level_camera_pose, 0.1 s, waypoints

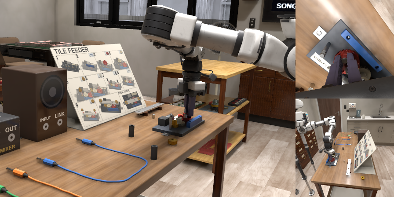R 169 326 1253, 0 100 0, 49 0 -87, 12. Base. Camera 373, 1 22 98, 100 -5 0
R542582563500600500549500413012 B500500500

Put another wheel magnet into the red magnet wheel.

R542582563500600500549500413000 B499500500
